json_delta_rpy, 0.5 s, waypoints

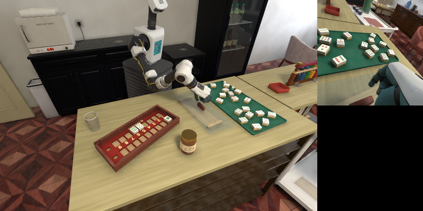R 652 -245 82, -5 28 -96, 95 32 5, 28, tips 15 17 125, 15 76 125, 7 44 74, -10 40 66, -21 39 59. Base. Camera 951 -983 611, -53 61 -60, 77 64 -3

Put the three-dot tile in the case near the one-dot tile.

{"arm": {"position": {"x": 43.4, "y": 205.8, "z": -14.4}, "rotation": {"roll": -3.5, "pitch": -4.0, "yaw": 11.9}, "thumb": {"thumb_x": 0.1, "thumb_y": -0.2, "thumb_z": 0.0}, "index": {"index_x": 0.0, "index_y": -0.3, "index_z": 0.0}, "middle": {"middle_x": 0.0, "middle_y": 0.0, "middle_z": -0.5}, "ring": {"ring_x": -0.1, "ring_y": -0.2, "ring_z": -0.3}, "little": {"little_x": 0.8, "little_y": -0.1, "little_z": -0.1}}, "base": {"forward": 0.0, "left": 0.1, "turn_left": 0.0}}
